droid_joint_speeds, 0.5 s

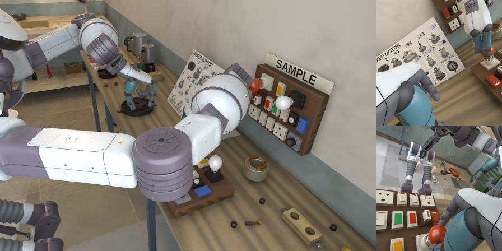R joints 131 43 -92 84 131 -99 -99, 718 -194 121, 0 0 -100, -81 58 0, 22, tips 21 30 153, 22 90 155, 9 54 92. L joints 135 38 -84 134 67 -97 94, 587 17 171, 0 0 -100, -100 -1 0, 31, tips 21 -23 153, 21 -93 155, 9 -55 93. Torso joints 300. Camera 314 -902 686, 39 74 -54, 90 -44 4

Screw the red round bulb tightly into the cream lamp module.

[0.08, 0.36, -0.10, 0.39, -0.12, 0.94, 1.26, 0.95, 0.003, 0.032, -0.009, 0.004, -0.026, -0.008, 0.000, 0.000, -0.013, 0.01, 0.00, 0.01, -0.01, 0.01, 0.00, -0.01, 0.74, 0.000, 0.000, 0.000, 0.000, 0.000, 0.000, 0.000, 0.000, 0.000, -0.008]
